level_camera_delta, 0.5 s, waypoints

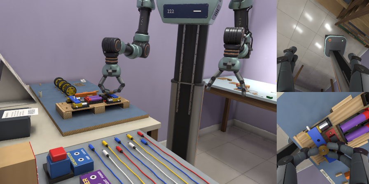R -121 295 1023, 0 100 0, -100 0 -8, 17, tips 0 -17 129, 12 17 131, -12 17 131. L 399 232 930, 0 100 0, -89 0 45, 126, tips 0 75 145, 12 -74 147, -12 -74 147. Base. Camera 379, 1 27 96, 100 -4 0

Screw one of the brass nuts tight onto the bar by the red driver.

R499500500500530500486t500517489i500485491m500484491 L499500500 B500500500
